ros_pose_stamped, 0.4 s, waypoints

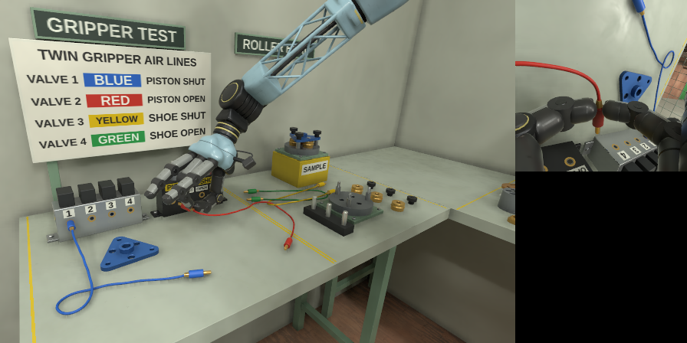R 792 -187 63, 12 60 -79, 13 78 61, 5, tips 0 -17 159, 30 106 172, 0 11 161, -30 94 176. Camera 418 326 369, 37 -87 -33, -91 -41 5
pose: {position: {x: 0.7921, y: -0.1866, z: 0.0632}, orientation: {x: 0.080, y: 0.944, z: 0.319, w: 0.036}}
gripper: {position: 0.0052}
thumb: {thumb_x: 0.0000, thumb_y: -0.0171, thumb_z: 0.1590}
index: {index_x: 0.0303, index_y: 0.1058, index_z: 0.1718}
middle: {middle_x: 0.0000, middle_y: 0.0114, middle_z: 0.1605}
ring: {ring_x: -0.0303, ring_y: 0.0942, ring_z: 0.1759}

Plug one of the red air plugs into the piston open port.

pose: {position: {x: 0.8172, y: -0.1920, z: 0.0518}, orientation: {x: 0.241, y: 0.895, z: 0.357, w: 0.113}}
gripper: {position: 0.0000}
thumb: {thumb_x: 0.0000, thumb_y: -0.0020, thumb_z: 0.1497}
index: {index_x: 0.0303, index_y: 0.1078, index_z: 0.1706}
middle: {middle_x: 0.0000, middle_y: -0.0113, middle_z: 0.1455}
ring: {ring_x: -0.0303, ring_y: 0.0943, ring_z: 0.1758}
